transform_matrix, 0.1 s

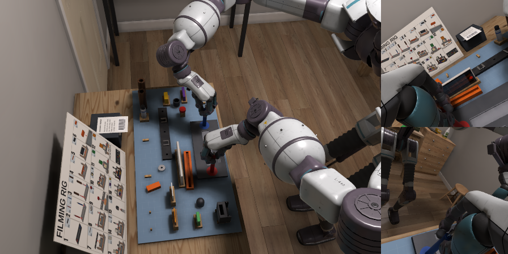R 649 -114 113, -6 5 -100, -68 73 8, 0, tips 18 51 151, 34 73 154, 7 61 152. L 643 101 115, 8 2 -100, -100 -3 -8, 0, tips 28 -50 153, 33 -69 154, 8 -67 153. Base. Camera 828 760 1167, -9 -60 -79, -99 13 1
right matrix: -0.728 -0.683 -0.058 0.649 -0.685 0.727 0.050 -0.114 0.008 0.076 -0.997 0.113; gripper: 0.000; thumb: 0.018 0.051 0.151; index: 0.034 0.073 0.154; middle: 0.007 0.061 0.152
left matrix: 0.032 -0.996 0.080 0.643 -0.999 -0.031 0.016 0.101 -0.013 -0.080 -0.997 0.115; gripper: 0.000; thumb: 0.028 -0.050 0.153; index: 0.033 -0.069 0.154; middle: 0.008 -0.067 0.153
base: 0.000 0.000 0.000

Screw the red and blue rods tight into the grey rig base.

right matrix: -0.764 -0.643 -0.053 0.649 -0.645 0.762 0.061 -0.111 0.001 0.080 -0.997 0.113; thumb: 0.025 0.073 0.143; index: 0.031 0.062 0.150; middle: 0.007 0.053 0.148
left matrix: -0.021 -0.996 0.083 0.644 -1.000 0.022 0.006 0.101 -0.008 -0.083 -0.997 0.114; thumb: 0.024 -0.075 0.142; index: 0.031 -0.057 0.150; middle: 0.008 -0.059 0.148
